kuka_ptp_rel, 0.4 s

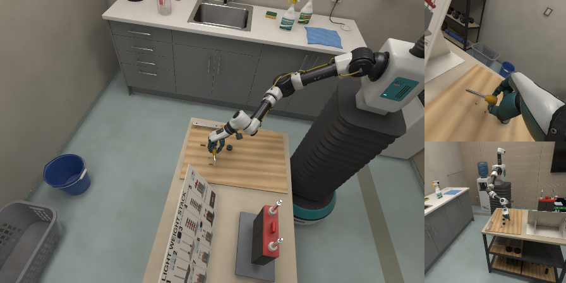R joints -3 54 70 20 -44 78, 397 -695 87, 26 3 -96, 34 -94 7, 8, tips 15 30 124, 16 62 125, 6 45 63, -10 43 55, -22 42 51. Torso joints 410. Base. Camera 1042 -561 1048, -58 -14 -80, -32 95 7

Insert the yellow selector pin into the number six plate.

PTP_REL {A1 1.61, A2 -2.85, A3 5.57, A4 -8.31, A5 -3.72, A6 -10.93}
GRIP(0.0)
